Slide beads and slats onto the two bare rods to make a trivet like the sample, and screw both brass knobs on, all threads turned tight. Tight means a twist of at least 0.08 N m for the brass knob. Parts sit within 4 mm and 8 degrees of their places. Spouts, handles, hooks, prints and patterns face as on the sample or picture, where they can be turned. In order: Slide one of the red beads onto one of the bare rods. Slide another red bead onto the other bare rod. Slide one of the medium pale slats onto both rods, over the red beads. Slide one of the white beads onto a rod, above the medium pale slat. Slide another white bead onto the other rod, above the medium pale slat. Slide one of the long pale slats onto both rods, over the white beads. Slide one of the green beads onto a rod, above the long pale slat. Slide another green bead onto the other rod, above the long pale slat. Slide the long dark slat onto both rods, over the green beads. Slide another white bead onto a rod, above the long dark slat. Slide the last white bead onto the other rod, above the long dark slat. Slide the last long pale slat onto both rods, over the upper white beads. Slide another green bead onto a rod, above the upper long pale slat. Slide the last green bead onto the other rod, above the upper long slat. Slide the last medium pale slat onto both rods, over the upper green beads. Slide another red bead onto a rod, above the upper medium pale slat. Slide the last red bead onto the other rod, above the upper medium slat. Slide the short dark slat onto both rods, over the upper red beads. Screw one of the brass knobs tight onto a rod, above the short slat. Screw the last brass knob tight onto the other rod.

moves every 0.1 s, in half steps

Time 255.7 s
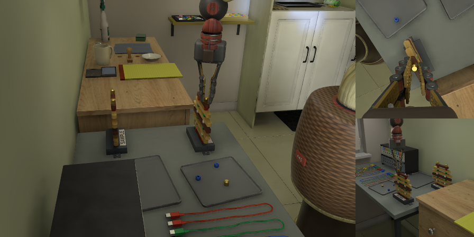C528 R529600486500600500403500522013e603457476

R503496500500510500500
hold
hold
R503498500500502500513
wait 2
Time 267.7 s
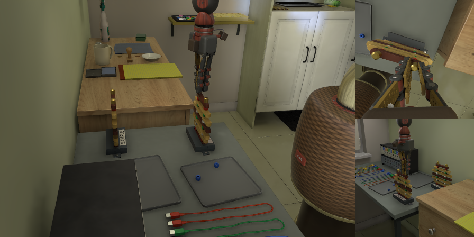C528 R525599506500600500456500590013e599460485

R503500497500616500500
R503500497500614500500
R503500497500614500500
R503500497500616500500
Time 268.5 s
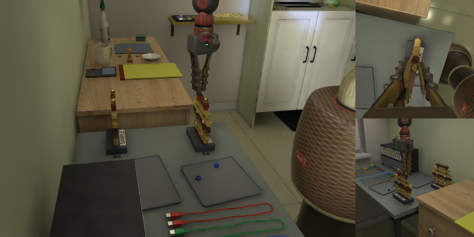C528 R525599506500600500594500535013e599460485

R504500499500616500500
R503500497500616500500
R503500497500614500500
R504500499500614500500
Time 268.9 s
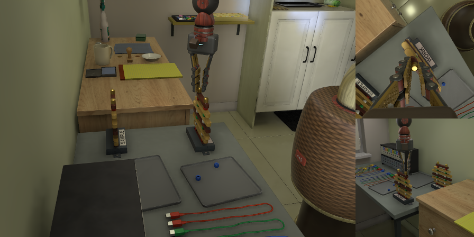C528 R525599506500600500593501463013e599460485

R504500499498616501500
R503500500498616501500
R502500499500612500500
R502500499500596500500
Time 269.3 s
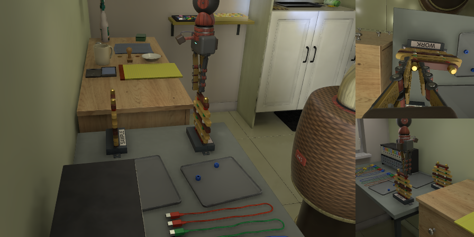C528 R525599506499600500526500403013e600460485

R502500499500576500510
R504500499500544500509
hold
hold
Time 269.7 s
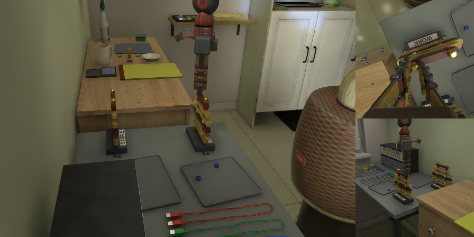C528 R525600506499600500491500400014e600460485

hold
hold
R502496499500496500500
R502496499500474500500
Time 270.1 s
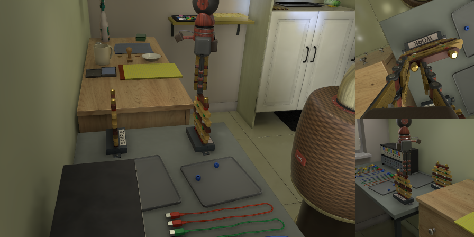C528 R525600506500600500492500400022e599460485

R502498499500444500500
R503498500500416500500
R503496500498396501500
R503496500498388501500
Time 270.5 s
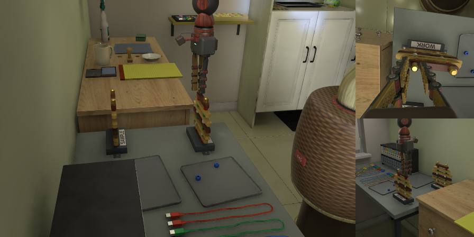C528 R525600506500600500546500411022e599460485

R502496499500386500500
R503498497500386500500
R502496499500386500500
R503496500500386500500
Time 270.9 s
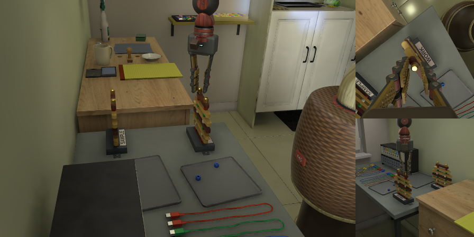C528 R525600506500600500594500465023e599460485

R503496500500386500500
R503498497500388500500
R502498499500388500500
R502496499500386500500
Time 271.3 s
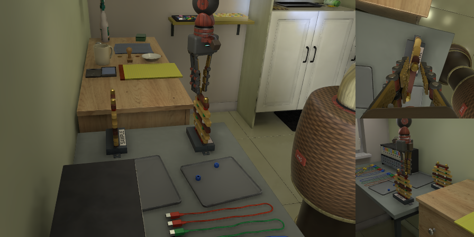C528 R525600506500600500589500545023e599460485

R503496500500386500500
R503496500500386500500
R502498499500386500500
R502498499498386501500
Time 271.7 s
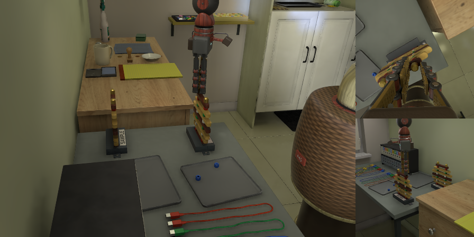C528 R525600506500600500516500599023e599460485

R502496499500386500500
R503496500500386500500
R502496499500386500500
R503498497500386500500
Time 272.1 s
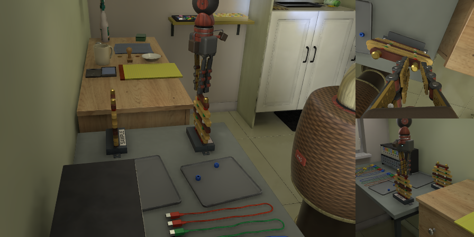C528 R525600506500600500445500584022e599460485

R503496497500386500500
R503496500500388500500
R503496500498388501500
R502498499498386501500
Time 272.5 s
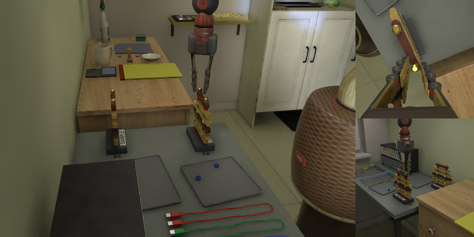C528 R525600506500600500401500516023e599460485

R502498499500386500500
R502496499500386500500
R502496499500390500500
R503496500500404503500
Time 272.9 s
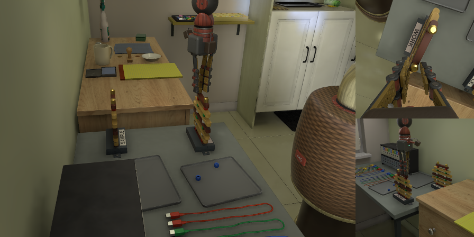C528 R525600506500600500428500431022e599460485

R503498500500426503500
R504496499500458500500
hold
hold
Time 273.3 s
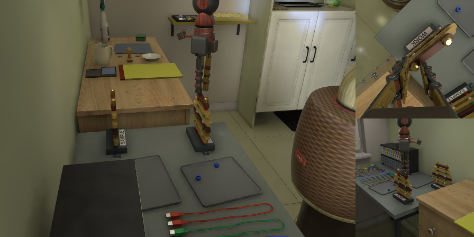C528 R525600506500600500457500410023e599460485

R502498499500500500478
hold
hold
hold
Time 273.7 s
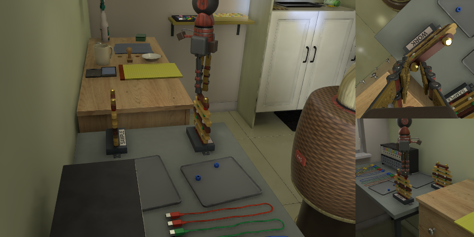C528 R525600506500600500457500410019e599460485

hold
hold
hold
hold
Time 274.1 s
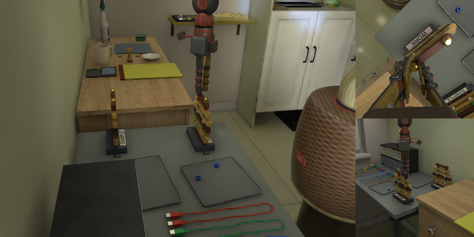C528 R525600506500600500457500410014e599460485

hold
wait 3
R502494499
hold
hold
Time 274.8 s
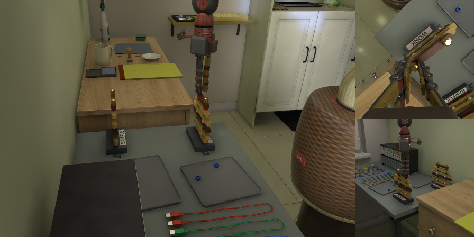C528 R525600506500600500457500410014e599460485

hold
R503496497500528500500
R503496497500560500500
R503496500500586500500
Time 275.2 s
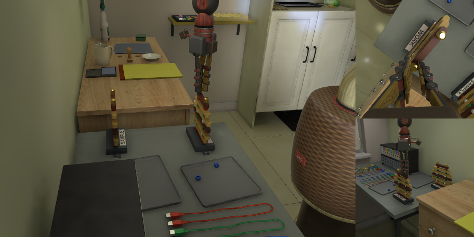C528 R525600505500600500439500421014e599460485

R503496500500602500500
R502496499500612500500
R503496497502614499500
R503496497502614499500
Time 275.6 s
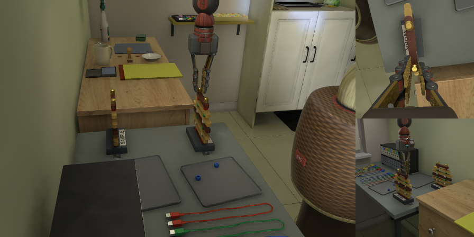C528 R525600505499600500400499498014e600460485

R504496499500614500500
R504496499499614498500
R504496499499614498500
R502496499500614497500
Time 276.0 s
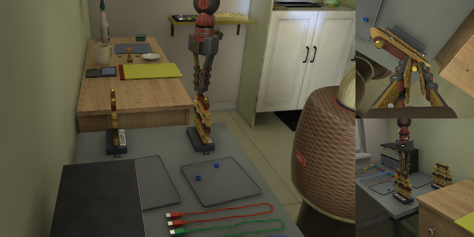C528 R525600506499600500431499573014e600459485

R502496499500614497500
R502496499499614498500
R504496499499614498500
R504496499500614500500
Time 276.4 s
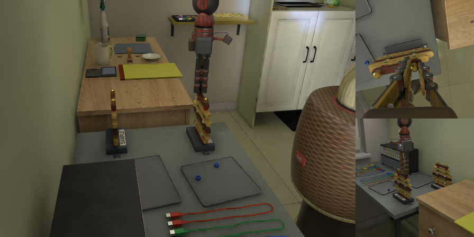C528 R525600506500600500508500600014e599460485

R503496497500614500500
R502496499500614500500
R502496499500614500500
R502496499500614500500
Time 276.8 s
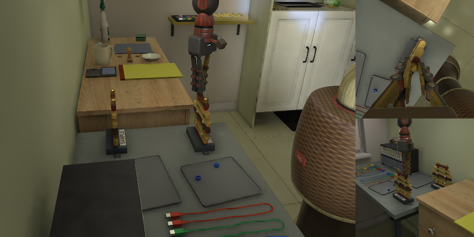C528 R525600506500600500579500561014e599460485

R502496499500614500500
R503496497500614500500
R503496497500614500500
R502496499500612500500
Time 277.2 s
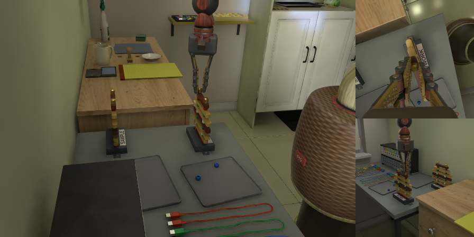C528 R525600505500600500598500482014e599460485

R503496500500612500500
R503496500500614500500
R502496499501614502500
R502494499501614502500
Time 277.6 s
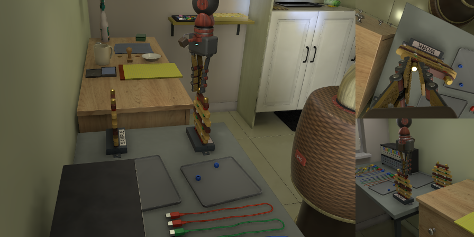C528 R525600505500600500553500415014e599460485

R502494499500612500500
R502496499500596500500
R502496499500574500510
R504496499500542500509
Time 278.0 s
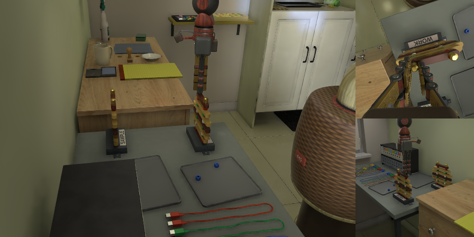C528 R525600505499600500493500400014e599460485

hold
hold
hold
R502496499
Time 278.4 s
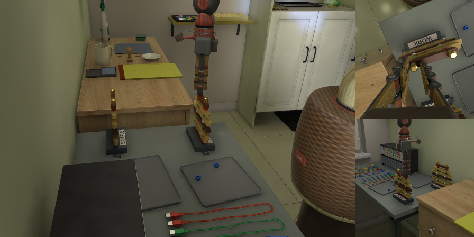C528 R525600506499600500490500400023e600460485

R502496499500496500500
R502496499500472500500
R502498499500444500500
R502498499500416500500
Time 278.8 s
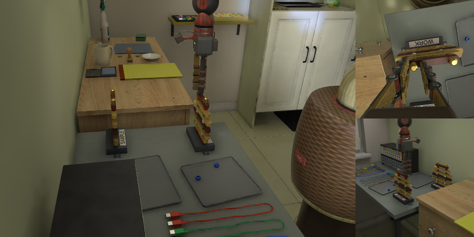C528 R525600505500600500518500402023e599460485

R503498500500396500500
R503496500500388500500
R503496497500386500500
R503496497498386501500
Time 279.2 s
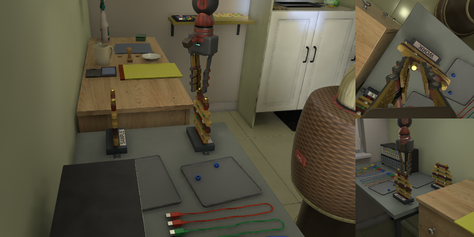C528 R525600505500600500584500446023e599460485

R502496499498386501500
R503496500500388500500
R503496500500386500500
R502498499500386500500
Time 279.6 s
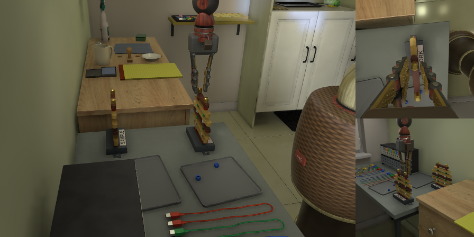C528 R525600505500600500599500516023e599460485

R502498499500386500500
R502498499500386500500
R503496500498386501500
R503496500498388501500
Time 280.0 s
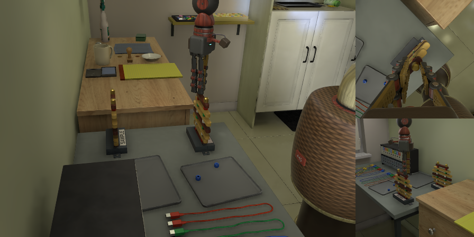C528 R525600506500600499545501589023e599460485

R503496500500388500500
R502496499500386500500
R502496499500386500500
R502498499500386500500
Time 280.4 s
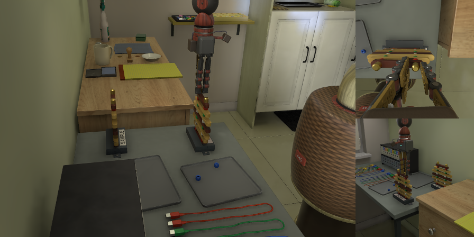C528 R525600506500600500464500593023e599460485

R503498497500386500500
R502496499498386501500
R503496500498386501500
R503496500501386502500
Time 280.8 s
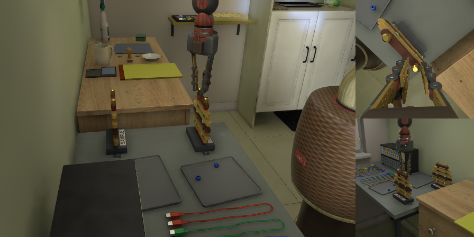C528 R525600506500600499407500536023e599460485

R502498499501386502500
R502496499500386500500
R503496497500386500500
R502496499498386501500
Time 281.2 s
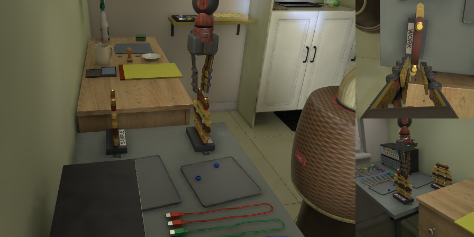C528 R525600505500600500411500455023e599460485

R503498500498390501500
R503498500500406500500
R503496497500426500500
R503496497500458500500
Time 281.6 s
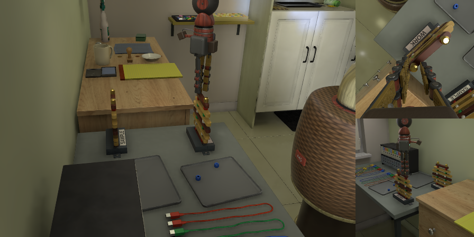C528 R525600505500600500451500413023e599460485

hold
hold
R502496499500500500477
hold
hold
